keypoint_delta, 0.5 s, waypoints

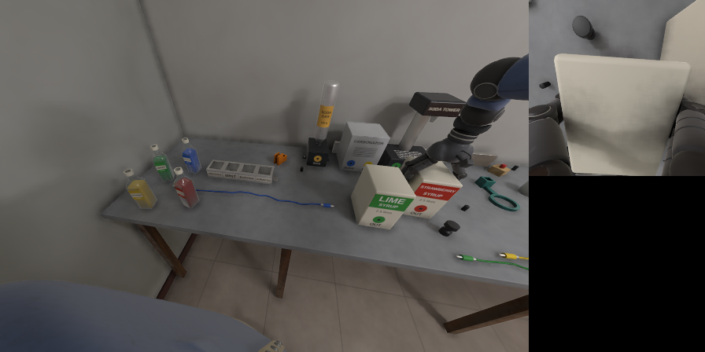R 596 444 484, 1 100 0, -97 1 25, 118, tips 0 -69 178, 15 72 179, -15 71 179. Base. Head 35 40. Camera 569, 0 65 76, 100 0 0

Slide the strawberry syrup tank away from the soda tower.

R501482500494500501506500498t500503500i500496500m500497500
